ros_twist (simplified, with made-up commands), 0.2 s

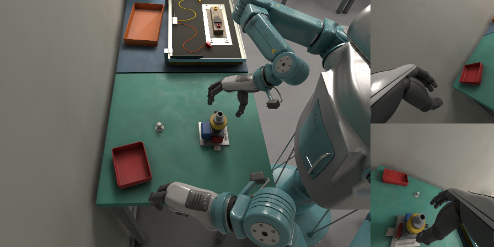R 454 -49 151, 15 9 -98, 90 -42 10, 76, tips 15 2 125, 24 92 125, 6 92 125. L 593 276 219, 34 -4 -94, -91 26 -34, 26, tips 15 -26 124, 24 -67 125, 7 -67 125. Base. Camera 572 425 767, 0 -55 -84, -100 -4 3

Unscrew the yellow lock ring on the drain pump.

right_twist: {linear: {x: 0.005, y: 0.007, z: -0.021}, angular: {x: 0.00, y: 0.13, z: -0.43}}
right_gripper: {position: 0.074}
right_thumb: {thumb_x: -0.001, thumb_y: 0.006, thumb_z: 0.000}
right_index: {index_x: 0.000, index_y: -0.007, index_z: 0.003}
right_middle: {middle_x: -0.001, middle_y: -0.006, middle_z: 0.000}
left_twist: {linear: {x: 0.000, y: 0.000, z: 0.000}, angular: {x: 0.00, y: 0.00, z: 0.00}}
left_gripper: {position: 0.027}
left_thumb: {thumb_x: 0.000, thumb_y: 0.000, thumb_z: 0.000}
left_index: {index_x: 0.000, index_y: 0.000, index_z: 0.000}
left_middle: {middle_x: 0.000, middle_y: 0.000, middle_z: 0.000}
cmd_vel: {linear: {x: 0.000, y: 0.000}, angular: {z: 0.00}}
